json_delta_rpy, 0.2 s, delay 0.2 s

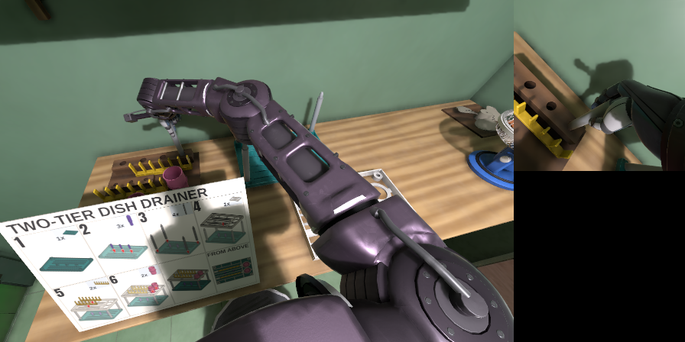R 692 11 152, 0 0 -100, 100 -6 0, 12, tips 12 27 104, 21 52 105, 5 52 106, -8 34 51, -17 33 47. Base. Camera 120 -34 563, 56 -27 -78, -43 -90 0

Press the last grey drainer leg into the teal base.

{"arm": {"position": {"x": -6.7, "y": -11.0, "z": 27.5}, "grip": 0.00}}
